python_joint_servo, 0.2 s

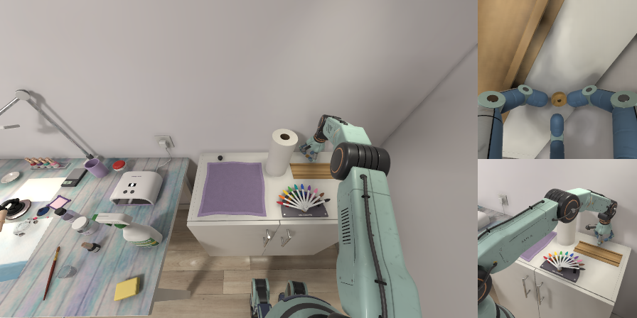R joints 12 64 43 5 57 -18, 685 -147 12, 14 1 -99, 99 7 14, 28, tips 0 -22 133, 19 11 132, -19 11 132. Torso joints 253. Base. Camera 51 215 697, 65 4 -76, 6 -100 0
arm.servo_j([0.216, 1.109, 0.748, 0.083, 0.997, -0.321])
arm.gripper.move(0.028)
arm.move_thumb(0.000, -0.022, 0.133)
arm.move_index(0.019, 0.011, 0.132)
arm.move_middle(-0.019, 0.011, 0.132)
torso.move(0.253)
base.move(0.000, 0.000, 0.000)

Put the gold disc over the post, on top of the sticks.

arm.servo_j([0.215, 1.132, 0.726, 0.083, 0.995, -0.319])
arm.move_index(0.020, 0.011, 0.132)
